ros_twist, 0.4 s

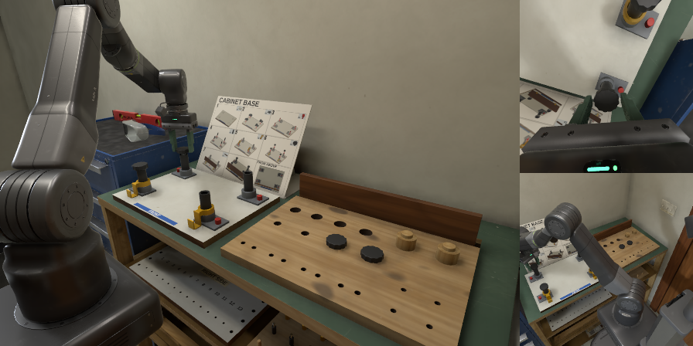R 567 320 121, 0 0 -100, -41 91 0, 52. Base. Camera -50 -575 443, 69 61 -37, 65 -76 -4

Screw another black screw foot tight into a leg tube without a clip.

twist: {linear: {x: 0.002, y: 0.000, z: 0.000}, angular: {x: 0.00, y: 0.00, z: 0.01}}
gripper: {position: 0.041}
cmd_vel: {linear: {x: 0.000, y: 0.000}, angular: {z: 0.000}}
